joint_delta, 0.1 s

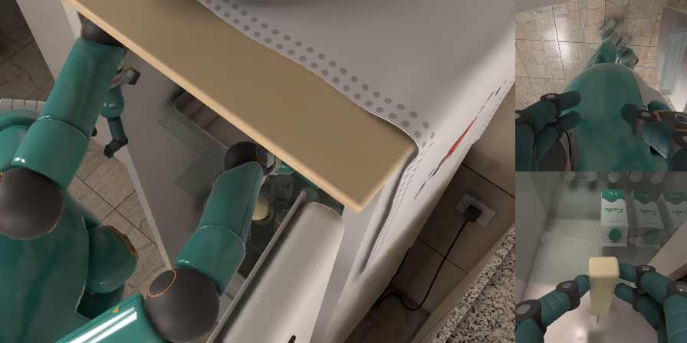R joints 128 16 -105 79 -89 32 140, 501 240 73, 46 51 -73, -77 64 -4, 22, tips 0 -18 145, 12 22 146, -12 20 147. L joints 168 -20 119 141 29 100 -123, 132 224 182, -26 -21 -94, 70 -72 -3, 40, tips 0 29 145, 12 -28 147, -12 -28 147. Torso joints 487. Camera 380 -368 1085, 3 49 -87, 100 -7 0

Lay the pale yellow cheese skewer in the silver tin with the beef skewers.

R514503497513484498532485t500512496i500492498m500489496 L501500499500500500500499t500500499i500500500m500500500
